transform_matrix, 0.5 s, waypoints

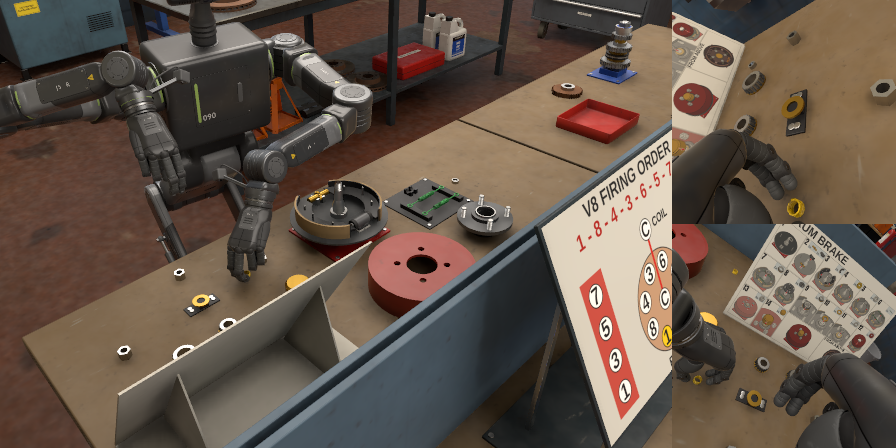R 422 -263 1041, 0 0 -100, 100 -2 0, 43, tips 15 17 125, 23 76 125, 7 76 125, -10 41 66, -21 39 60. L 521 -172 841, 0 0 -100, -60 80 0, 27, tips 15 -26 124, 24 -68 125, 6 -67 125, -10 -40 66, -21 -39 60. Base. Camera 1436 -537 1639, -68 44 -58, 56 83 -3
right matrix: 0.023 1.000 0.000 0.422 1.000 -0.023 -0.004 -0.263 -0.004 0.000 -1.000 1.041; gripper: 0.043; thumb: 0.015 0.017 0.125; index: 0.023 0.076 0.125; middle: 0.007 0.076 0.125; ring: -0.010 0.041 0.066; little: -0.021 0.039 0.060
left matrix: -0.801 -0.599 0.001 0.521 -0.599 0.801 -0.002 -0.172 0.000 -0.003 -1.000 0.841; gripper: 0.027; thumb: 0.015 -0.026 0.124; index: 0.024 -0.068 0.125; middle: 0.006 -0.067 0.125; ring: -0.010 -0.040 0.066; little: -0.021 -0.039 0.060
base: 0.000 0.000 0.000

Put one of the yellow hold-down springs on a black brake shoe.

right matrix: 0.023 1.000 0.001 0.421 1.000 -0.023 -0.005 -0.263 -0.005 0.001 -1.000 1.041; ring: -0.010 0.041 0.065
left matrix: -0.801 -0.599 0.002 0.521 -0.599 0.801 -0.002 -0.171 0.000 -0.003 -1.000 0.834; thumb: 0.015 -0.025 0.124; ring: -0.010 -0.041 0.066
